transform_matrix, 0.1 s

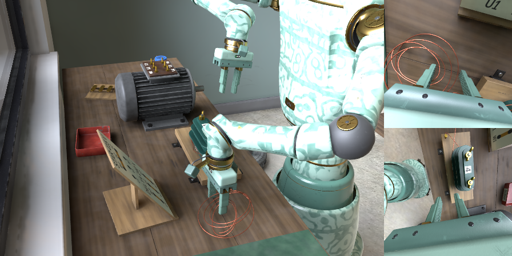R 346 -53 201, 17 14 -98, 98 7 19, 30. L 482 240 21, 0 -1 -100, 9 -100 1, 58. Base. Camera 788 1015 716, -25 -83 -49, -96 29 0
right matrix: -0.097 0.980 0.175 0.346 0.988 0.073 0.136 -0.053 0.121 0.186 -0.975 0.201; gripper: 0.030
left matrix: 0.996 0.086 0.005 0.482 0.086 -0.996 -0.009 0.240 0.004 0.010 -1.000 0.021; gripper: 0.058
base: 0.000 0.000 0.000

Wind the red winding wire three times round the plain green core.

right matrix: -0.097 0.980 0.174 0.346 0.988 0.073 0.137 -0.053 0.121 0.186 -0.975 0.201
left matrix: 0.996 0.085 0.005 0.482 0.085 -0.996 -0.009 0.241 0.005 0.010 -1.000 0.022; gripper: 0.018
base: 0.000 0.000 0.001
